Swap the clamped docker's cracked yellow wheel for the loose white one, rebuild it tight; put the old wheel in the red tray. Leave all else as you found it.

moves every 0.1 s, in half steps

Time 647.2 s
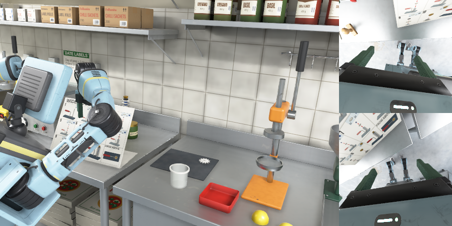C517 R415608559500600500571500429110e447584496 L341610599499600500570500429110e268578603

hold
R500496500 L500496500
R499488498e504504510 L499488498e500490500
R499478498e506504516 L499478498e497480500
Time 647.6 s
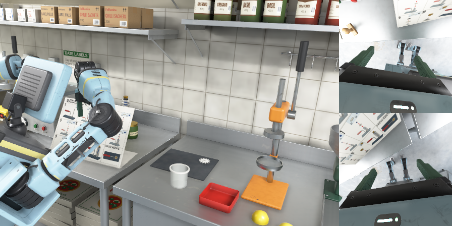C517 R414606558500600500571500429110e447584497 L341608599499600500570500429110e268577603

R500470500e503490513 L499470498e499470498
R500462500e497474505 L500462500e500464497
R499452498502500499500e492460499 L500452500502500499500e500458494
R499446498e487454498 L500448500e500456494
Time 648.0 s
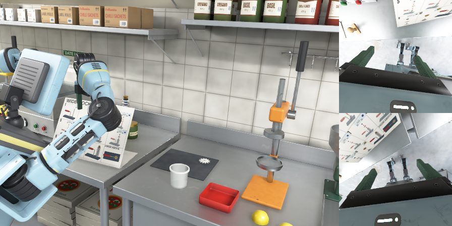C517 R414596558501600500571500429110e446579498 L341599599500600500570500429110e268569602

R500452500e490456498 L499454498e500458494
R500460500e492460497 L500460500e499460496
R500464500e495462497 L501462502e499460496
R500460500e495460497 L500460500e499460496
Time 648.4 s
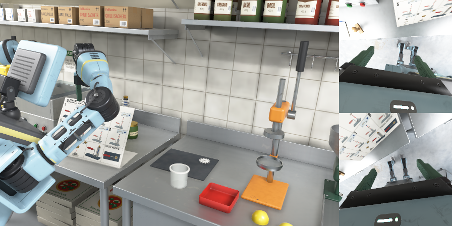C517 R414587558501600500571500429110e445570498 L341590598500600500570500429110e268560601

R500456500e492456497 L499458498e499458496
R500456500e492456497 L499456498e499456493
R499460498e492458497 L500458500e498458494
R500460500e495460497 L500460500e499460496
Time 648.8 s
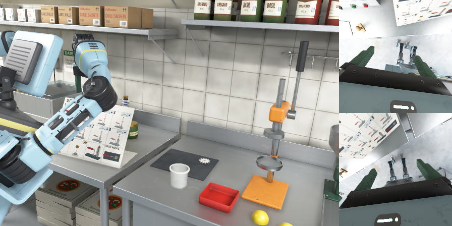C517 R414578558501600500570500429110e443561497 L341581598500600500570500429110e267551600

R500458500e493458498 L500458500e498458494
R499458498e493458495 L500460500e496456493
R499458498502500499500e492458497 L500458500502500499500e496456493
R500460500e492460497 L499460498e496456493
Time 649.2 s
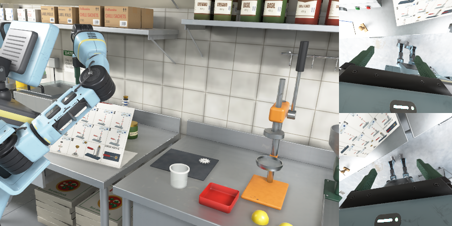C517 R414569558501600501571500429110e441552496 L341571598500600501570500429110e267542599

R500460500e492458497 L499460498e496456493
R500460500e492458497 L500460500e496454493
R499460498e490458495 L498460501e498452491
R499460498e489458496 L498460501e496452490
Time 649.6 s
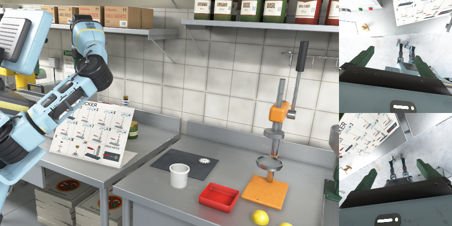C517 R414560558501600501571500429110e440543495 L341563598500600501570500429110e266532597

R500460500e488458495 L499460498e496450490
R501460502e486458496 L500460500e498448489
R501466502e485460495 L501464502e498448489
R503478503e485466492 L503476503498500501500e498450489
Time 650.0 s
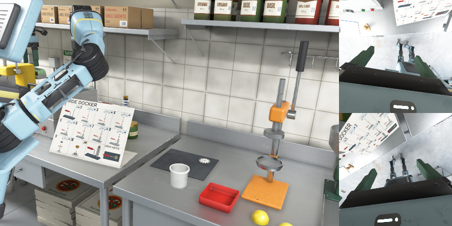C517 R414552558501600501571500429110e437534494 L341554598500600501570500429110e266521594

R504490505498500501500e489478494 L504488505e502466493
R504500505 L505498503498500501500
R505508503 L503506503
R501496502500500500500
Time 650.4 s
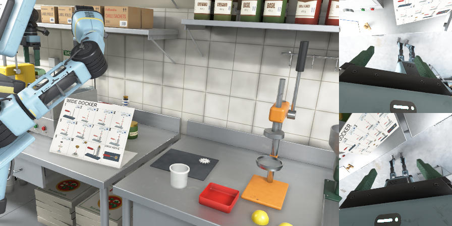C517 R415552559500600499571500429110e436532493 L342555599499600499570500429110e267516594

hold
hold
hold
B502499496
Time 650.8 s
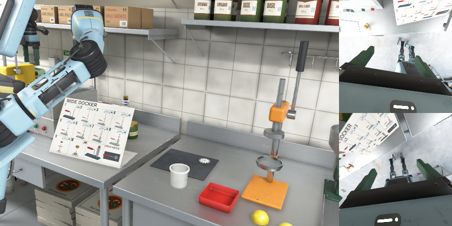C517 R415552559500600500571500429110e435532493 L341554599499600500570500429110e266516594

B505497489
R502500499 B509495480
B514492470
B518489461
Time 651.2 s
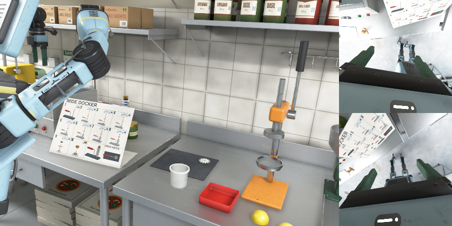C517 R424552554500600500565500424110e439532488 L354554599499600500565500424110e276516598

B522487453
B525485446
B528483439
B531481433
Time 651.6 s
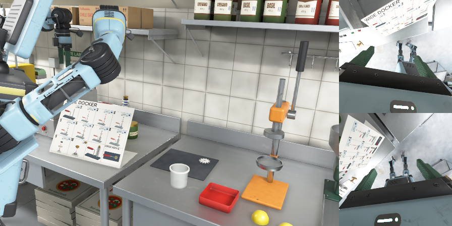C517 R446552540500600500552500414110e449532473 L384554596499600500551500414110e306516608

B533479428
B534478424
B535477420
B536476418
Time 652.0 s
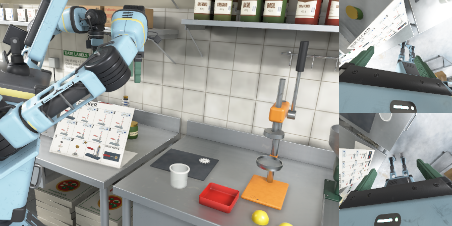C517 R472552514500600500530500405110e459532450 L425554583499600500530500405110e350516613

B536476419
B536477419
B536478421
R498498500 B535478424
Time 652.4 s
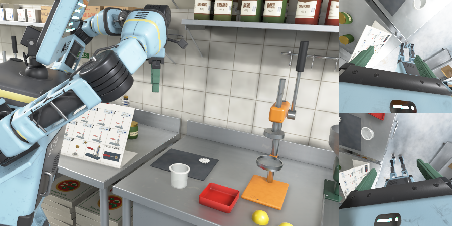C517 R491552482500600500506500400110e463532422 L462554561499600500506500400110e397516608

B533479427
B531480431
B529482436
B526484443
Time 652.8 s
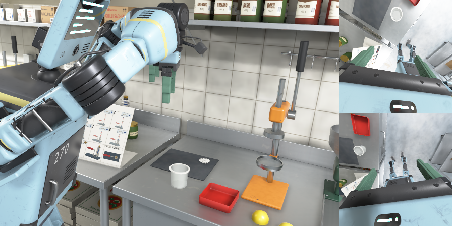C517 R501552452500600500486500401110e462532399 L489554535499600501486500401110e436516594

B522487451
B518489459
B515491468
B511494477
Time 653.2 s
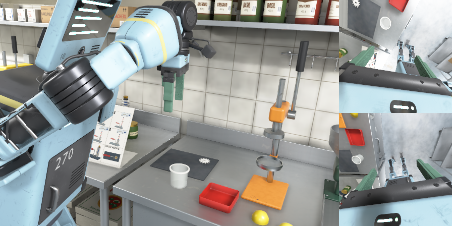C517 R504552435500600500475500403110e458532385 L501554518499600501474500403110e457516581

B507496486
B503498494
hold
hold
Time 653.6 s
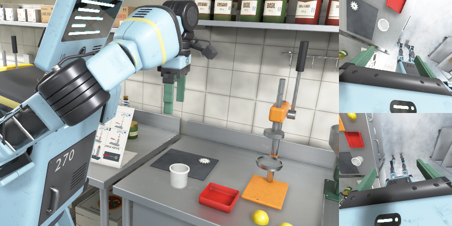C517 R504551432500600500473500404110e457532382 L503554516499600501473500404110e461516578

hold
hold
hold
E509500
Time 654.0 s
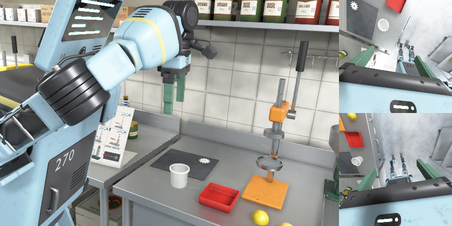C517 R504552432500600500473500404110e457532382 L503554516499600501473500404110e461516579

E530500
E562500
E595500
E623500
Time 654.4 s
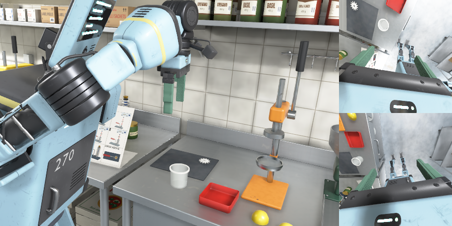C517 R504551432500600500473500404110e457532382 L503554516499600500473500404110e461516578

E641500
E648500
E641500
E623500
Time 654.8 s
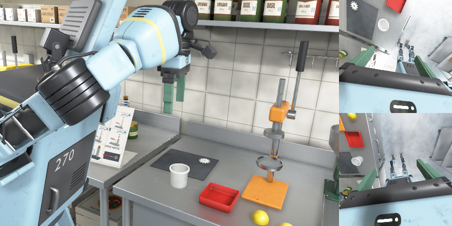C517 R504551432500600500473500404110e457532382 L503554516499600500473500404110e461516578

E595500
E560500
hold
hold
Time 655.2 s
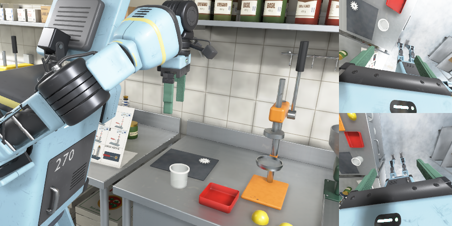C517 R504551432500600500473500404110e457532382 L503554516499600500473500404110e461516578

hold
hold
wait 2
L504508507500496500464
L508516516500490500500
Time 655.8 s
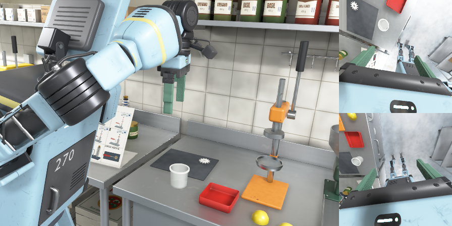C517 R504551432500600500473500404110e457532382 L503555516499600501474500404102e461517579

L517532529500482500500
L526546542500474500500
L530556552500468500500
L534558557500464500500
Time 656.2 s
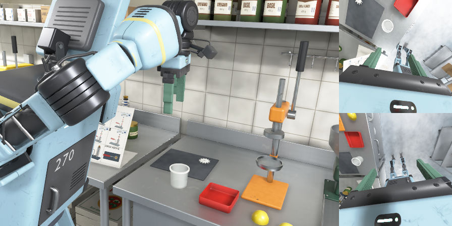C517 R504551432500600500473500404110e457532382 L508564525499600500492500400074e462522585

L534560557500464500500
L534562557500464500500
L535562559502464499500
L535562559502464499500
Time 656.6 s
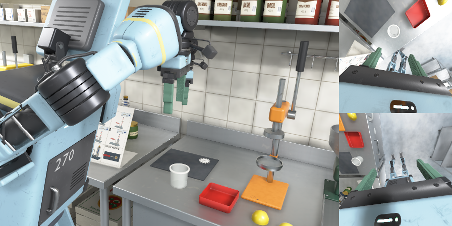C517 R504551432500600500473500404110e457532382 L516577537499600500519501402074e462530592

L534562557500464500500
L535562559500464500500
L535562559501464497500
L532562558502464499500
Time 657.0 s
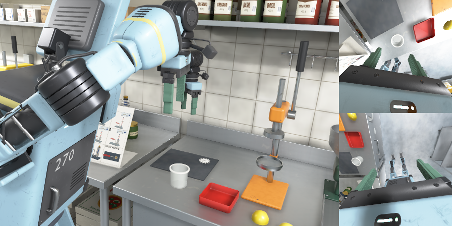C517 R504551432500600500473500404110e457532382 L523591550499600500545500411074e463538597

L534560557500464500500
L535562559500464500500
L534562557502464499500
L532562558502464499500
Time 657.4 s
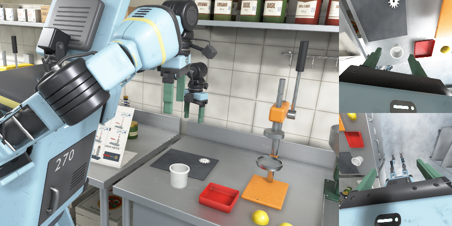C517 R504551432500600500473500404110e457532382 L531604562499600500568500426074e464545600

L532560558502466499500
L535562559502464499500
L535562558502464499500
L534562557499464498500
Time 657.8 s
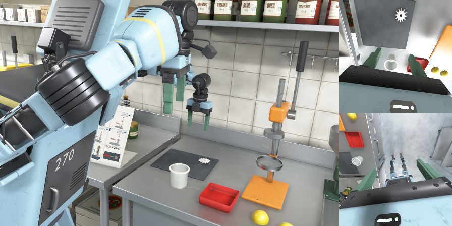C517 R504551432500600500473500404110e457532382 L538617574499600500585501447074e467549601

L532562558499464498500
L533562560502464499500
L535562558502464499500
L533562555502466499500
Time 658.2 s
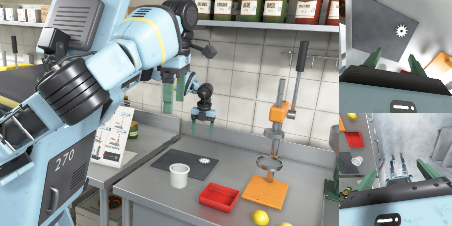C517 R504551432500600500473500404110e457532382 L546631587499600500596501472074e473554599

L526568545502470499500
L520576533502472499500
L512584518499478498500
L506586508499484498500
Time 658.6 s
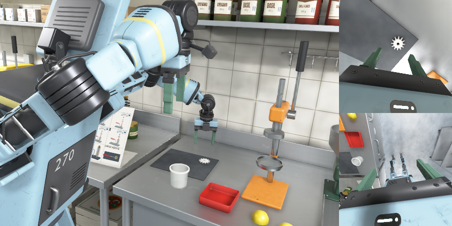C517 R504551432500600500473500404110e457532382 L550645594499600500600501491074e481560595

L501570502501490497500
L500548500502494499500
L500530500
L500522500
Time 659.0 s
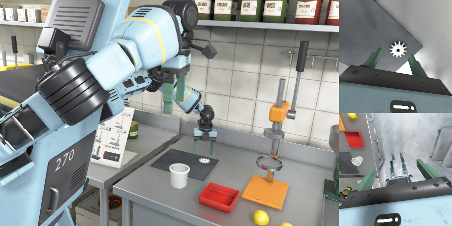C517 R504551432500600500473500404110e457532382 L550659595500600501600500498074e484564593

hold
hold
L500500500
hold
hold
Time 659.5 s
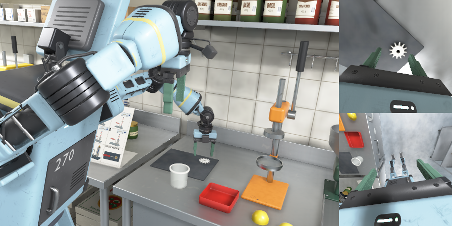C517 R504551432500600500473500404110e457532382 L550661595500600500600500498074e485565592

hold
L502504499500502500500
L503506498500508500500
L505512497500514500500
L508514497499518498500
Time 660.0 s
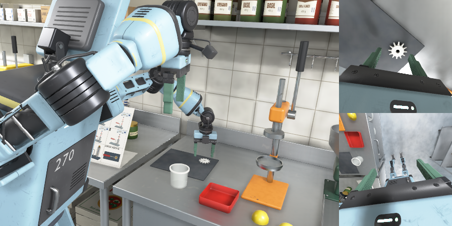C517 R504551432500600500473500404110e457532382 L551662594500600500600500492074e486566592

L508516497499518498500
L508516497500516500500
L506518498500510500500
L503516501500504500500
